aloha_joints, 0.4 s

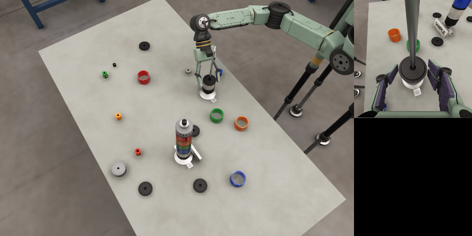R joints 92 79 -79 81 -58 93 -80, 643 -305 102, 22 67 -71, 95 -31 0, 71. Torso joints 614. Base. Camera 1137 211 1117, -24 -38 -89, -84 55 -1
[1.604, 1.377, -1.383, 1.410, -1.013, 1.616, -1.400, 0.59, 0.614, 0.000, 0.000, 0.000]

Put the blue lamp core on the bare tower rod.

[1.604, 1.385, -1.377, 1.395, -1.007, 1.629, -1.408, 0.64, 0.614, 0.000, 0.000, 0.000]
